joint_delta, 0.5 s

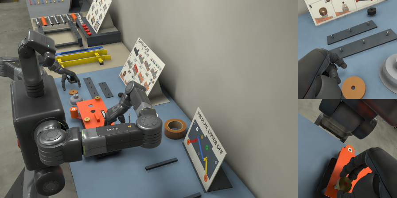R joints 89 9 -92 91 125 -89 -93, 295 39 139, 0 0 -100, -100 9 0, 21, tips 15 25 124, 24 61 126, 6 61 125, -10 42 56, -22 41 51. L joints 105 117 -120 74 132 -57 -50, 201 659 43, 3 -34 -94, -100 -8 0, 55, tips 15 1 124, 15 -94 125, 6 -43 75, -10 -40 66, -22 -39 60. Torso joints 331. Base. Camera 11 -1030 1063, 32 76 -56, 92 -39 1

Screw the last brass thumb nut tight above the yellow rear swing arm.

R496497495500493503503485t502517496i498488496m500493497r500500500l501500501 L499501502501499499501501t500500500i500500501m500500500r500500501l500500500 B500500500
